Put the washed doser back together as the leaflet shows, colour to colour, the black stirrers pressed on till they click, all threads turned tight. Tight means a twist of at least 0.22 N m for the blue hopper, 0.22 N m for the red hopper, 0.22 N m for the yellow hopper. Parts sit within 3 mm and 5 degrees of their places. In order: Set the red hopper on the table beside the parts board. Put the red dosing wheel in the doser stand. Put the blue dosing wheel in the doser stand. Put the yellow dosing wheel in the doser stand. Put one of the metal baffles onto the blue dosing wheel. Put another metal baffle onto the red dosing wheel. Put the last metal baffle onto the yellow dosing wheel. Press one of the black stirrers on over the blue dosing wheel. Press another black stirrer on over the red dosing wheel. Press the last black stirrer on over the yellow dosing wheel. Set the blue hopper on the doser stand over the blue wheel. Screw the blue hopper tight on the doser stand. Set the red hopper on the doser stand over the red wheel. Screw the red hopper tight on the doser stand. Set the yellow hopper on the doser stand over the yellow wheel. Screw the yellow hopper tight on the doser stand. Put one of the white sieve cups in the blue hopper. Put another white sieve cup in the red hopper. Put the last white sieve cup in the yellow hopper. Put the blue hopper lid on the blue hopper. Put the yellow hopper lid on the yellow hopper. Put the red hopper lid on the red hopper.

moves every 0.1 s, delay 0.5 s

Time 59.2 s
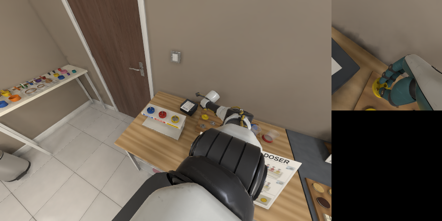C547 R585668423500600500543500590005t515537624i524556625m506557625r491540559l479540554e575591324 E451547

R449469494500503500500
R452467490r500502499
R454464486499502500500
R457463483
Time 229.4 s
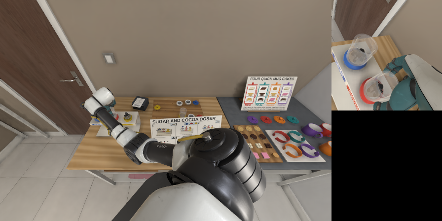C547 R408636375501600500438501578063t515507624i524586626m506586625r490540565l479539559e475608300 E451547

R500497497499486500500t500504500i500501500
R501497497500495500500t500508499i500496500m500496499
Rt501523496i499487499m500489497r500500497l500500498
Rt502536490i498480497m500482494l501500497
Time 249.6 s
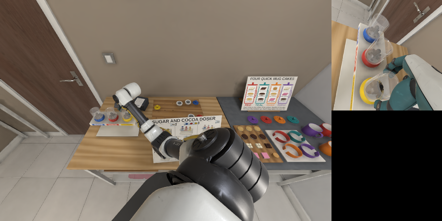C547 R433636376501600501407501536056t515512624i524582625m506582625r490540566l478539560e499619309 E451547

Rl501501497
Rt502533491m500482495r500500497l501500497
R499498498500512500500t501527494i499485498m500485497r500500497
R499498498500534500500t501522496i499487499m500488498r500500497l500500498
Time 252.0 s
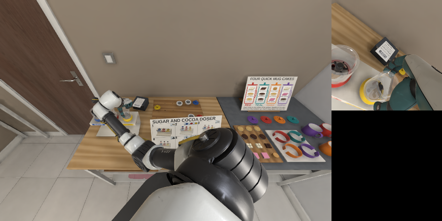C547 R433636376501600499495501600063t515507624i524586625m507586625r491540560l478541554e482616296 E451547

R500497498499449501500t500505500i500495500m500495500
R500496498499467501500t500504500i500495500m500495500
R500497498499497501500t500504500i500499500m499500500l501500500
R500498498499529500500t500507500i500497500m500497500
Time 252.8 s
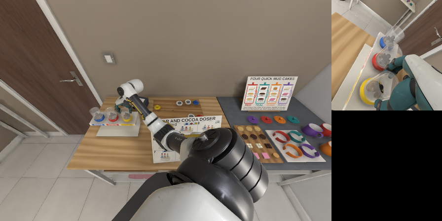C547 R433636375500600500400500509053t515512624i524581625m507581625r490540566l478539559e502615316 E451547

R500498499501562499500t503527494i498484498m500484497r500500497
R500499499501563499500t503523495i498487498m500487497l500500498
R500499499501563499500t502518497i498490499m500490498r500500497l501501498
R500499499500563499500t501513498i498493499m500493498l501501498
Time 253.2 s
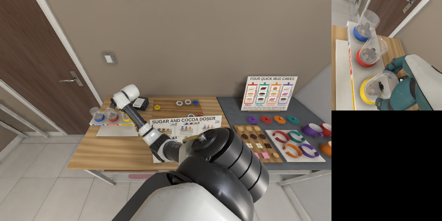C547 R433636376500600499427500569050t514516624i524580625m507580625r490540564l479539557e497620306 E451547

R500498499501551499500t501507500i499496500m500496500r500500499l500500499
R500498499501532499500t500501500i501500500m501500500r500500501l500499501
R500498499500503500500t500499500i501502500m500502500
R500498498499471500500t501497500i500505500m500504500
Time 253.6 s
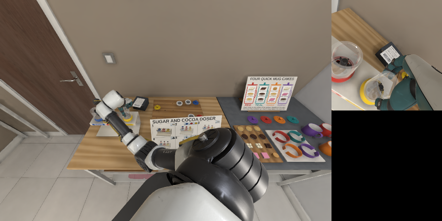C547 R433636376500600499492501600050t515514625i524579625m507579625r490540561l479539555e484618296 E451547

R501499498500449500500t501493500i500508500m500508500r500500502l500500502
R502498498501440500500i499505500m500506500l500500503
R501498499501438500500t500497500m500503500r500500502
R500498499500438500500t500501500r500500502l500500503
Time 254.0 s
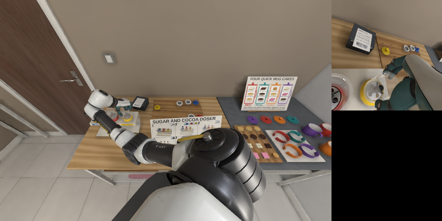C547 R433636376500600500557500582052t514512625i524579625m506579626r490540560l479540554e474608299 E451547

R499498499500438500500i500499500m500499500r500500502
R499498499500438501500r500500502
R499497498500438501500t500509500i500495500m500495500r500500502l501500501
R500497498499438501500i500495500m500495500
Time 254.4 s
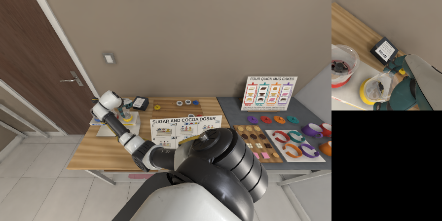C547 R433636376500600499506501600065t515507625i524586625m507586626r490540562l479539556e482616295 E451547

R500496498499449501500t500503500i500495500m500495500
R500497499499468502500t500498500i500495500m500495500
R500498498499484501500t501506499m500496499
Rt502524496i499488499m500489497r500501498l500500498
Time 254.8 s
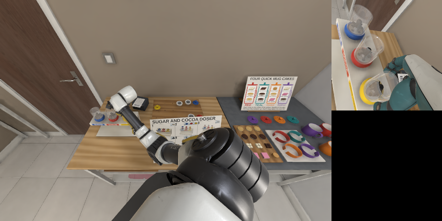C547 R433636376501600500422501563063t515507625i524586625m507586626r490540564l478539559e495621303 E451547

R501497497t503539490i498481497m499482495r500500497
Rm499482495l501500497
Rt503533491i499480496m500482495r500500497
R500498498500504500500t503526494i499484498m501486497r500500497l501500497
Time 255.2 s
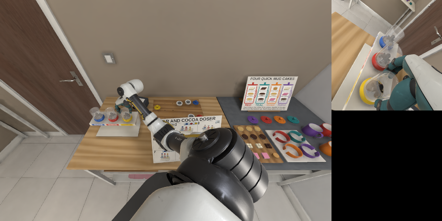C547 R433636375500600500400500509054t515512625i524581626m506581626r490540565l479539559e502615316 E451547

R500498498500523500500t502520496i499487498m501488497
R500498497500545500500t502515497i499490499m500491498r499500497l500500498
R500498497500559500500t502512498i499492499m499493498l500500498
R500498498500561500500t503509499i499493499m500494499r500501497l500500498
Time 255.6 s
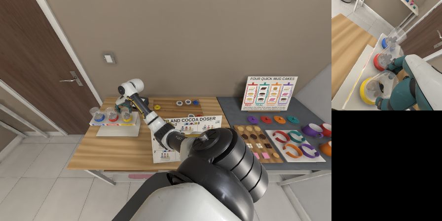C547 R433636375500600500400500506049t514516624i523581626m505580625r491540563l479539557e502615317 E451547

R500498498501555500500m500493499r500501498l500501498
R500498498501548499500t503513499i499491499m500492499
R500498498501540499500t503516498i499490499m500491498r499501499
R499498498500535500500t503517498m500491498l500501499
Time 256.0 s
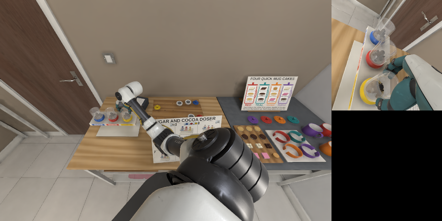C547 R433636375500600500410500543050t513515624i524580625m506580625r490540559l479539554e501618312 E451547

R499498499500532500500r500501499
R500498499500531500500r500501499l500501499
R499498499501531499500
R500498499501531499500
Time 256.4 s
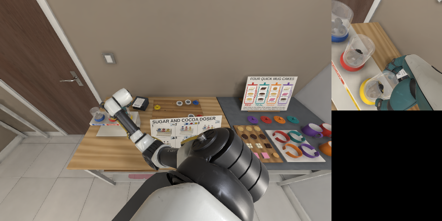C547 R433636376500600500459500591050t514514624i524580625m506580625r490541557l479540552e491621298 E451547

R500498499500531499500
R500498499500530500500t508516498i498492499m499492499r500501500l500501500
R500498499500523500500t510514498i498493499m499493499
R500498499500514500500t512513499i498494499m499494499
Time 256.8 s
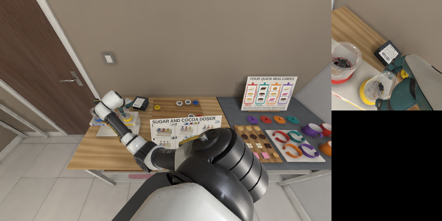C547 R433636376499600500502500600050t513514624i524579625m507579625r490542556l478541551e483618295 E451547

R500498499500509500500t512512499m499495499
R500498499500499500500t512511499i498495499m499496499
Ri498495500
hold
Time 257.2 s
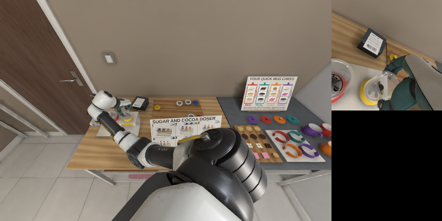C547 R433636376500600500540500592049t509514624i525579625m507578625r490542556l478542551e477612297 E451547

R499498499
hold
Rt508510499i498495499m500497499
Rt503504500i499498500m500499500
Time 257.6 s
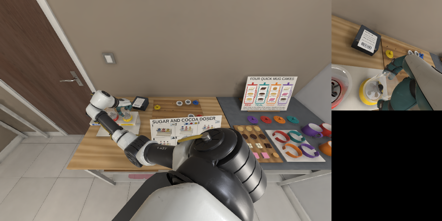C547 R433636376500600500545500589049t510514624i524579625m506578625r490543556l478542551e475610298 E451547

Rt500499500i500501500m500501500
Rt500497500i500503500m500503500
Rt501495500i500505500m500505500
Rt503494500i500507500m500507500r500499502l501498502
Rt503496500i500504500r500498506l500499503
Rt503498500i500502500m501503500r500499505l501498505
Rr500499503l500499503
R501493498r500500502l501498504
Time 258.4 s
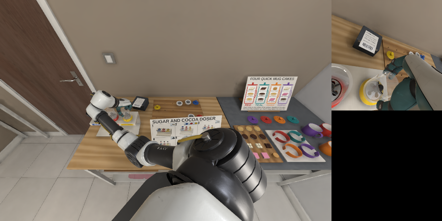C547 R433636376500600500545500589053t510512624i524581625m506580625r490543556l478542551e475610298 E451547

R501486499r500500502
R501476499501499500500r500500502l501499503
R503469500501497500500t501498500i500502500m500503500r500500502
R514467503500492500500r500500502
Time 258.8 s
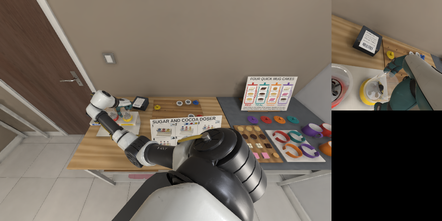C547 R433636376500600500545500589064t514507624i524586625m506586625r490541561l478540555e476610298 E451547

R528469508500487500500i500502500l500501501
R543478513500484500500r500500502
R552486516500483500500r500499501
R556496518500483500500
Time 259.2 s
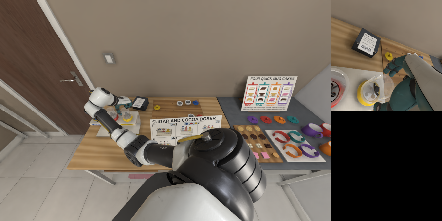C547 R434631376500600500544500590064t514507624i524586625m507586625r490541563l479539558e475609298 E451547

R556501520500482500500
R554506521500481500500
R554510522500481500500
R553514523500480500500
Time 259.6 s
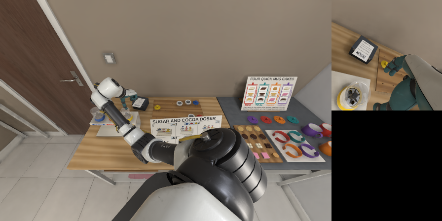C547 R446621380500600500528500596068t515505624i524588626m507589625r490541566l479539559e481612302 E451547

R551517523500480500500
R547520523500480500500
R544523524500480500500
R542526525500480501500
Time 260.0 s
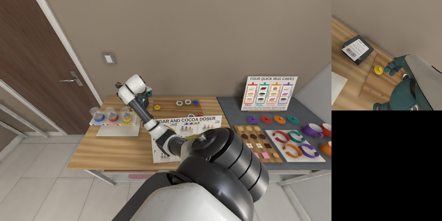C547 R467622389500600500503500600068t515505624i524588626m507589625r490540566l479539560e504619312 E451547

R540527527500480501500
R541528529500480501500
R542529529500480501500
R545530526501481501500
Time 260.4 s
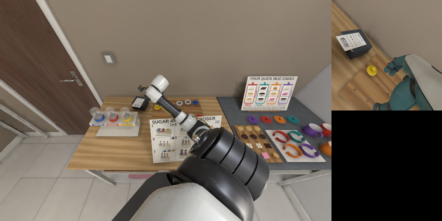C547 R486630399501600500476500597068t515505624i524588626m507589625r490540566l479539560e541614322 E451547

R547530523501483501500
R549529516501483501500
R550529509500483500500
R551528499501483500500
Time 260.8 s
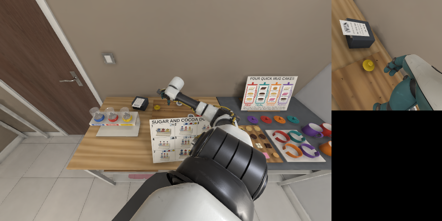C547 R502641409501600499449501586068t515505624i524588626m507589625r490540566l479539560e565598327 E451547

R551525490501484500500
R552519481501485500500
R550514474500486500500
R543513472500489500500
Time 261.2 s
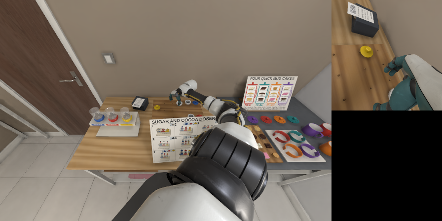C547 R520654418500600500430500571068t515505624i524588626m507589625r490540566l479539560e569590329 E451547

R533515472500492500500
R520516476
R510515482
R503511489
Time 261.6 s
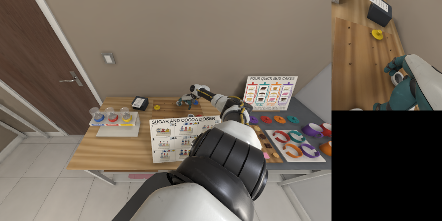C547 R541664415500600501416500555068t515505624i524588626m507589625r490540566l479539560e572585329 E451547

R500507493499501500500
R499501496
R499499497
hold
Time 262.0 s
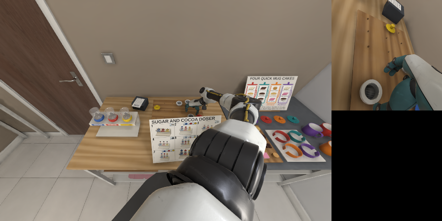C547 R553670406500600501412499547068t515505624i524588626m507589625r490540566l479539560e577580328 E451547

hold
R498501499
R498504500
R497509500
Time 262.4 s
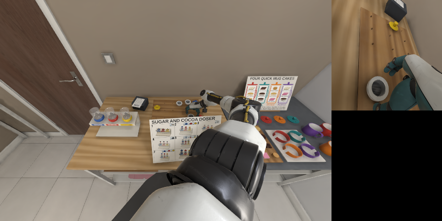C547 R554673404500600500412500547068t515505624i524588626m507589625r490540566l479539560e578582327 E451547

R498512500
R498513499
R498510498t500507500i500495500m500494500
R498506498i500489500m500489500
R499502498i500490500
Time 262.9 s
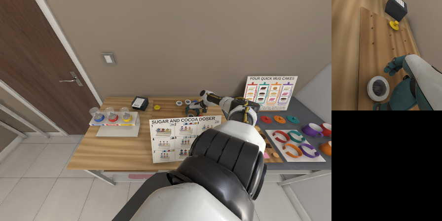C547 R554674404500600500412500547068t515505624i524588626m507589625r490540566l479539560e577584327 E451547

R499500498t500505500i500495500m500495500
Rt500501501i500500499m499500500
Rt500515499i499494499m500494499r500500499l500500499
Rt502528495i499488498m500488497r500500497l500500497
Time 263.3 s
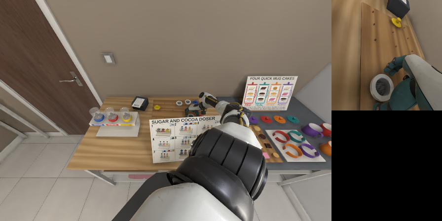C547 R553680404499600500412500547067t515506624i524588626m507588625r490540566l479539560e572590326 E451547

Rt502534492i499484498m500484496
Rt502529494i499486498m500486496r500500497
Rt502525495r500500497l501501498
R499495498t501519497i499489499m500489498l501501498
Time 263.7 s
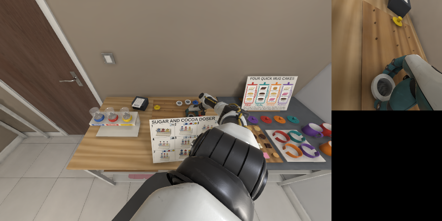C547 R553681404500600500412500547054t515511624i524579625m506580625r490540566l479539560e571592327 E451547

R499490498t501514498i499492499m500491498r500500497l501501498
R496483500500499499500t501511499i499493500m500493499r500500497l500500498
R490477503500497499500t501509499i499495500m500494499l500500498
R478472508500496500500t501509499m499495499r500501498l500500498
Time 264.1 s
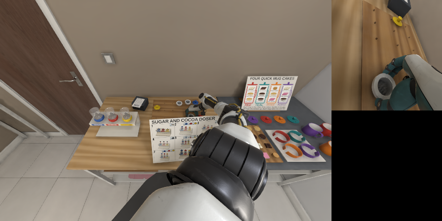C547 R553681404500600500412500547049t515514624i524579625m506579625r490540563l479539557e571592327 E451547

R463470513500496500500l500501498
R451470515500497500500t501511499m500494499r499501499
R446473513500498500500t501513499i499494499m500493499r499501499
R444474510t501514499i499493499l500501499
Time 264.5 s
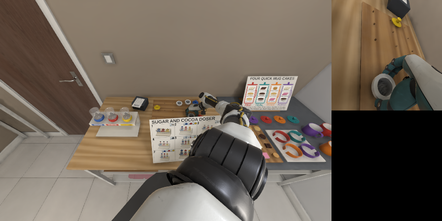C547 R553680404500600500412500547050t515513624i524578625m507579625r490540560l479540555e573589326 E451547

R444473507501499500500r500501499
R444473504501499500500r500501499
R444473502
R444474500500499500500t501513498r500501499
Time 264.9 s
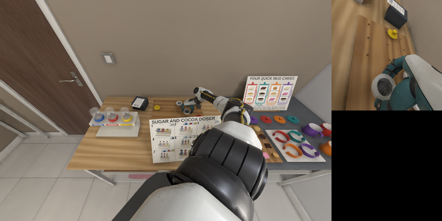C547 R541669409500600500409500542051t515512624i524579626m506579625r490541558l479541552e572587329 E451547

R445474499
R444474497
R444473496t501512499i499494500
R443473494i499494499
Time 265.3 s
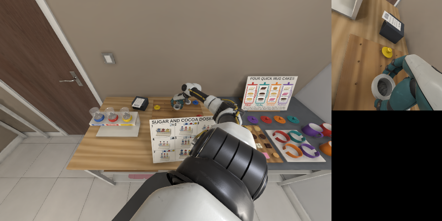C547 R519659412500600500409500541051t515513624i524578625m506579626r490542557l478542551e566591330 E451547

R444474493
R444475491500501500500
R445476490
R445478488500502500500t501514499
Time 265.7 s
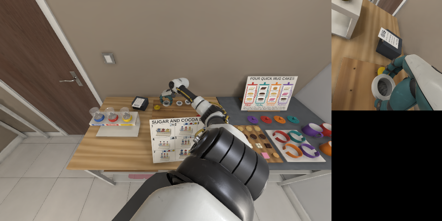C547 R498649412500600500408500540051t515513624i524578625m506579626r490543556l478542551e554599332 E451547

R444479486t500515499
R444481484501502500500
R444481483501502500500t500514499
R444483481500502500500
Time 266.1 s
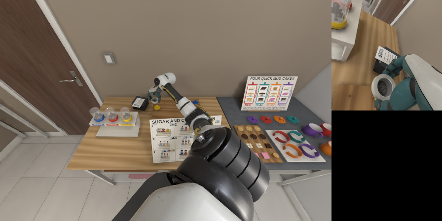C547 R478641410500600500409500540051t515512624i524578625m506578626r490543556l478542551e536604333 E451547

R445483480500502500500
R445483478500502500500t501513499
R446482477501502500500
R446482476501502500500
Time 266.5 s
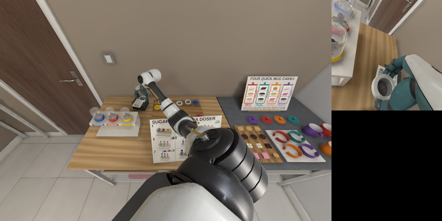C547 R454632405500600500410500543051t515512625i524578625m506579626r490543556l478542551e515606331 E451547

R446482475501502500500
R447483474500502500500
R447484474500503500500
R446488473
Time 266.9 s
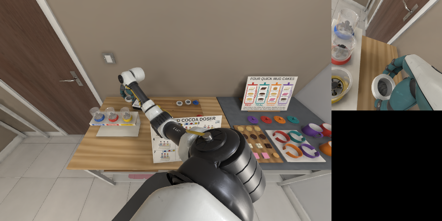C547 R433626398500600500411501545051t515512625i524578625m506579626r490543556l478542551e495604325 E451547

R447494473501503500500
R452503475501503501500
R460511479501503501500
R472517486500503500500
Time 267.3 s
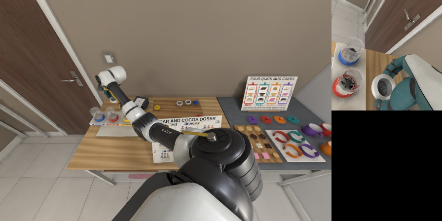C547 R412620388501600500412501548051t515512625i524578625m506579626r490543556l478542551e479597318 E451547

R484516492
R493512496500502501500
R499506498501501501500
R500501498
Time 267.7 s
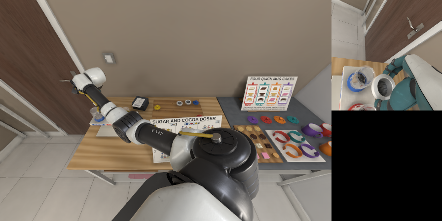C547 R391618378501600500414501551051t515512625i524578625m506579626r490543556l478542551e466587311 E451547

hold
hold
hold
hold
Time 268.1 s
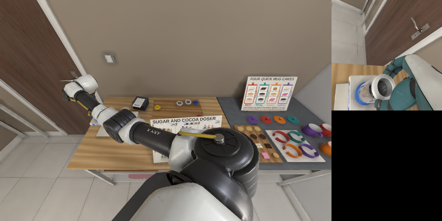C547 R383624375501600500416501554051t515512625i524578625m506579626r490543556l478542551e462583309 E451547

hold
R502498499
hold
R502499498
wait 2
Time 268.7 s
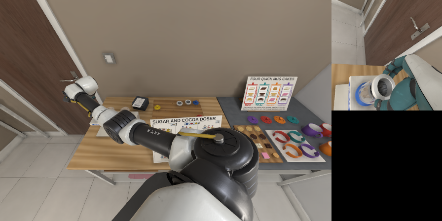C547 R383625375500600500416500554051t515512625i524578625m506579626r490543556l478542551e462583308 E451547

hold
R499499498
R498501499
R499504499
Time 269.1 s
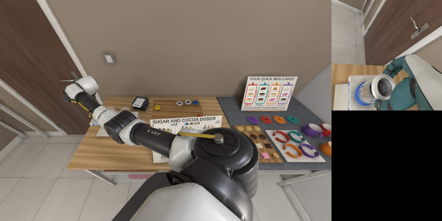C547 R383625375500600500416500554051t515512625i524578625m506579626r490543556l478542551e462584308 E451547

R500506499
R501508498
R500506498t500510499i499496500m500495499
R500504498t500503500i500499500m500498500
Rt500499500i500501500m500501500
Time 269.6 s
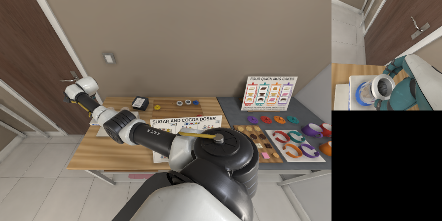C547 R383626375500600500416500554051t515512625i524578625m506579626r490543556l478542551e462583309 E451547

Rt500497500i500503500m500503500
R501499498t500495500i500505500m500505500
Rt500494500i500507500m500508500r500500503l501498503
Rt500497500m500505500r500499504l500499503
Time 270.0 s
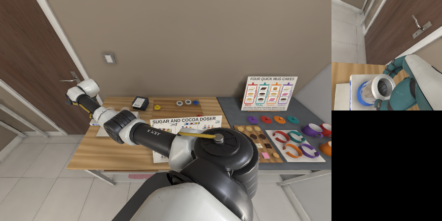C547 R383629375500600500416500554051t515512625i523578625m506579626r490543556l478542551e462583309 E451547

Ri500503500r500498507l501498505
R501494498t500501500r500499504l500499503
R501487498r500500504
R503480499500501500500t500501500r500500502l500499503
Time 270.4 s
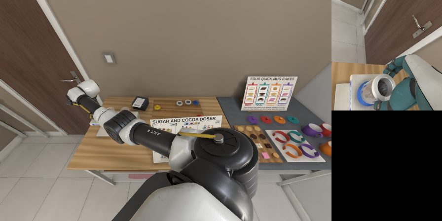C547 R382630375500600500416500554059t515508625i524582625m506583626r490543556l478542551e462583309 E451547

R506474499r500500502
R516474504500503500500t500498500i500502500m500502500r500500502
R530476511500505500500r500500502l500500502
R542483518500507500500i500502500
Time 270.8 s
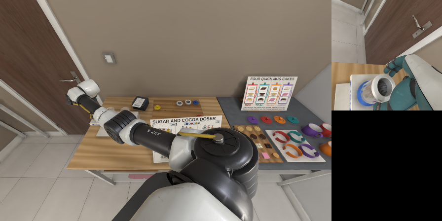C547 R383629375500600500416500554065t515506625i524586625m506587626r490541562l479540556e462584309 E451547

R550491523500507500500r500499501
R553498525499507499500
R554501525499506499500
R554501524500506500500
